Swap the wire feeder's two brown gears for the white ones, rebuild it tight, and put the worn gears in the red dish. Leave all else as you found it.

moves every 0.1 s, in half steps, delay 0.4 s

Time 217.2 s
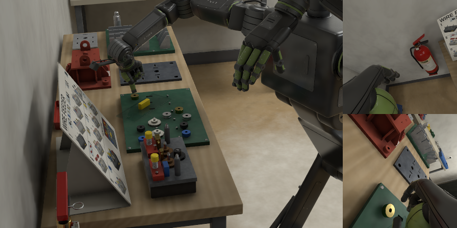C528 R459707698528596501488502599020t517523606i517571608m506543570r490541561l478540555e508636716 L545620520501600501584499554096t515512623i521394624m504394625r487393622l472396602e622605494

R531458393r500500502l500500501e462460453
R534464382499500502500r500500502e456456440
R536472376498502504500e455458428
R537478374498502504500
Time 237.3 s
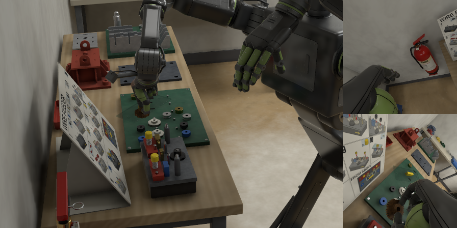C528 R471686615508600500466503594007t518531607i518562608m506544566r490542559l478540554e489610660 L545620520501600501584499554096t515512623i521394624m504394625r487393622l472396602e622605494

R434502617495484507500t500506497i501493497m500501498r500501498e531550616
R433504615495484507500e535558605
R430506611495486507500m500501499l500500499e538558588
R429508604495486507500i501493496e534550567
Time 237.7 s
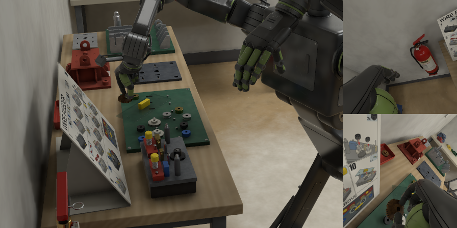C528 R457686640505600495455506589007t518531607i518562608m506545565r490543558l478541552e493613687 L545620520501600501584499554096t515512623i521394624m504394625r487393622l472396602e622605494

R429508593495486507500e528536547
R430510576496488505500e517526527
R432510562498490506500e503520508
R434514548498492506500
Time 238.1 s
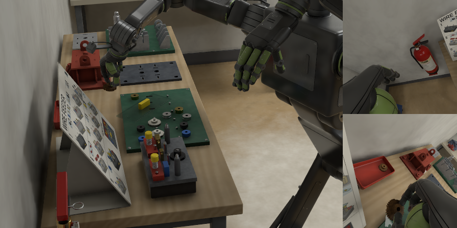C528 R441688663502600491445509583008t518531607i518561608m506545563r490543556l478541551e501625706 L545620520501600501584499554096t515512623i521394624m504394625r487393622l472396602e622605494

R433516534496492505500
R429520517496492505500
R429526504496494505500
R429536487497494503500
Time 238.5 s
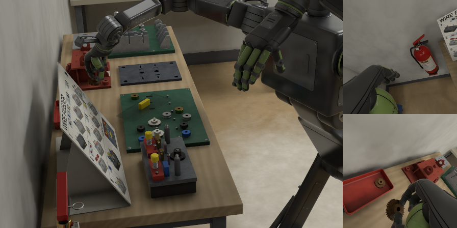C528 R426691677500599488438509578008t518531607i518561608m506545563r490543556l478541551e502630709 L545620520501600501584499554096t515512623i521394624m504394625r487393622l472396602e622605494

R434544476498494504500
R445552470498494506500
R461554470496494505500
R479548478497496503500
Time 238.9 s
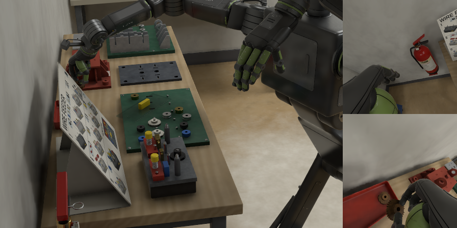C528 R410698679500599485434511574008t518531607i518561608m506545563r490543556l478541551e496631700 L545620520501600501584499554096t515512623i521394624m504394625r487393622l472396602e622605494

R493538486
R499520493
Rt500504498i501495498r500500499
Rt500502498i501497498m500499501r500500501l501500501
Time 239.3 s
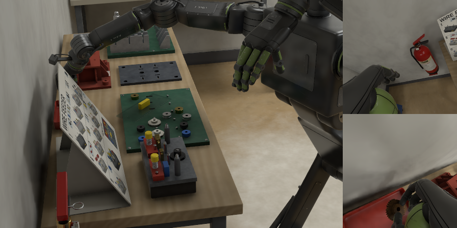C528 R401709674499599484431511571008t518531607i518561608m506545563r490543556l478541551e490637689 L545620520501600501584499554096t515512623i521394624m504394625r487393622l472396602e622605494

Rm500499502r500499502l501500502
Rm500499503l501499502
Rr500499502
R503496497
R504496495
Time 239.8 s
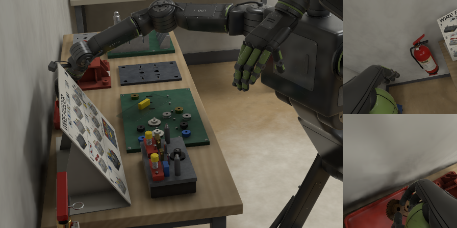C528 R401712674498599483431511571008t518531607i518562608m506545563r490543557l478541551e489638687 L545620520501600501584499554096t515512623i521394624m504394625r487393622l472396602e622605494

R506496496
R505496498
hold
hold
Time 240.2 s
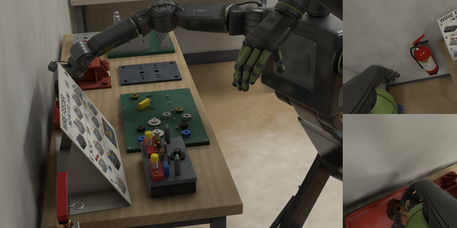C528 R401712673498599483431511571007t518531606i518562608m506544566r490542559l479540553e489638687 L545620520501600501584499554096t515512623i521394624m504394625r487393622l472396602e622605494

R503506503500498500500
R504514506
R503520503
R503522499
R503522499
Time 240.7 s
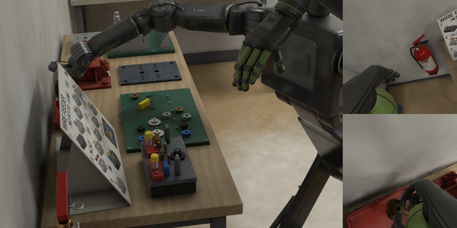C528 R401712673498599483431511571007t518531606i518562608m506544566r490542559l479540553e489638687 L545620520501600501584499554096t515512623i521394624m504394625r487393622l472396602e622605494

R503518499499500502500
hold
hold
R504496500
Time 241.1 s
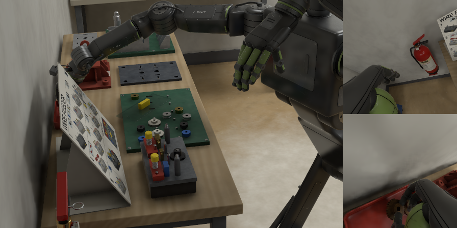C528 R401717674499599483430511571007t518531606i518562608m506544566r490542559l479540553e489641686 L545620520501600501584499554096t515512623i521394624m504394625r487393622l472396602e622605494

hold
Rt499501499i500497499m500500501l500500501
Rt500501500i500499500m500500501l500500501
Rt500499500i500501500m500500499l500500499
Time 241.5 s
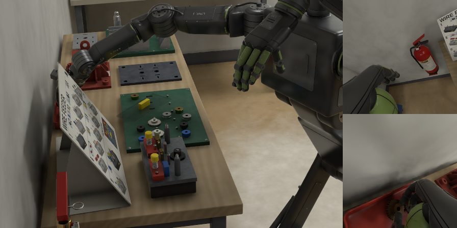C528 R401720674498599483430511571007t518531606i518562608m506544566r490542559l479540553e489642686 L545620520501600501584499554096t515512623i521394624m504394625r487393622l472396602e622605494

Rt500496500i500503500m500500499l500500499
Rt500494500i500506500
Ri499505500m500499504r500500502l500500502
Rt499498500m500500506r500500503
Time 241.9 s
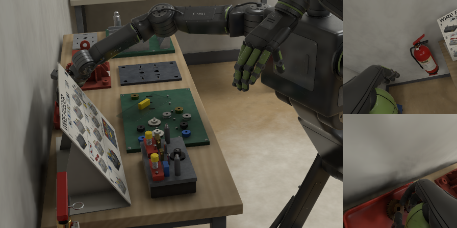C528 R401720674498599483430511571007t518531607i518562608m506544567r490542559l478540554e489642686 L545620520501600501584499554096t515512623i521394624m504394625r487393622l472396602e622605494

Rm500500506r500500504l501499505
R503494499m500500504r500500502
R503478499m500500503r500500502l501499504
R503460499r500500502l500500502
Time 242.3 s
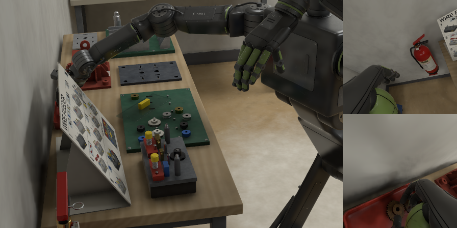C528 R401720674498599483430511571016t518525607i517568608m506544568r490542560l478540554e489642686 L545620520501600501584499554096t515512623i521394624m504394625r487393622l472396602e622605494

R504452502
R507454503r500499501
R518462508r500499501
R533474514
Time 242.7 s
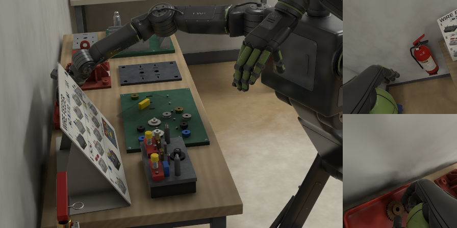C528 R401717673498599483430511571016t517525607i517568608m506544574r490542564l479539559e489640687 L545620520501600501584499554096t515512623i521394624m504394625r487393622l472396602e622605494

R552484525
R569486528e540482569
R586488522
R598490510
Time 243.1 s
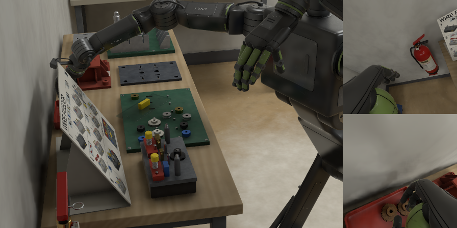C528 R403709675498599483430511571016t517525607i517568608m506544574r490541565l479539559e492636694 L545620520501600501584499554096t515512623i521394624m504394625r487393622l472396602e622605494

R600492491
R598494470502502496500
R596496445505510493500
R595496426510518491500
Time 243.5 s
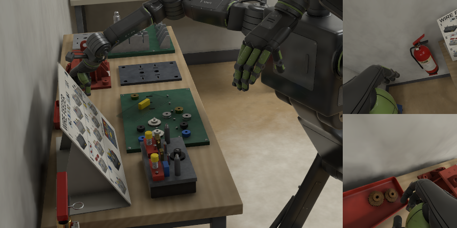C528 R419706680497599483430510571016t517525607i517568608m506544574r490541566l479539559e503634711 L545620520501600501584499554096t515512623i521394624m504394625r487393622l472396602e622605494

R597498418516522489500
R599500417518526488500e447480436
R601502422517528486500e446480429
R600502434515526485500e453486432
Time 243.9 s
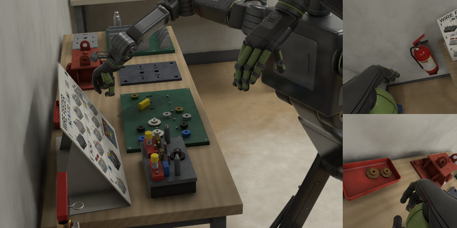C528 R440705672499599486434510574016t517525607i517568608m506544574r490541566l479539559e506634714 L545620520501600501584499554096t515512623i521394624m504394625r487393622l472396602e622605494

R595506452513522486500e463494438
R585506465511518490500
R568508479508514492500
R554512486505508493500
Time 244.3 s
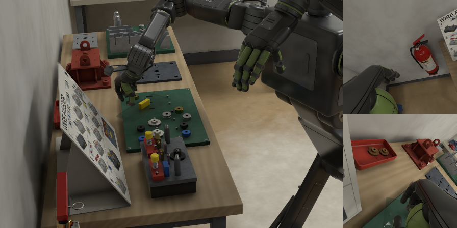C528 R461706657505600498450505586016t517525607i517568608m506544574r490541566l479539559e497631702 L545620520501600501584499554096t515512623i521394624m504394625r487393622l472396602e622605494

R532520492502504494500
R514522497
R504514500
hold
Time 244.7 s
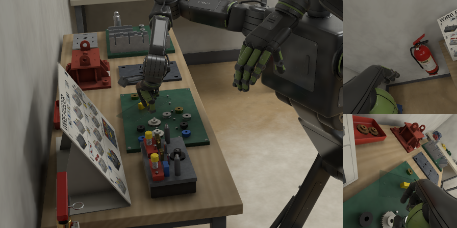C528 R477707651511599504461501592016t517525607i517568608m506544574r490541566l479539559e493631694 L545620520501600501584499554096t515512623i521394624m504394625r487393622l472396602e622605494

R502498501
hold
hold
hold
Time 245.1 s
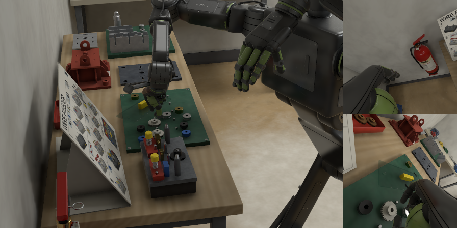C528 R480711650513599504462501592016t517525607i517568608m506544574r490541566l479539559e492633693 L545620520501600501584499554096t515512623i521394624m504394625r487393622l472396602e622605494

hold
R499500502
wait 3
R504508502
R504518502500502500500
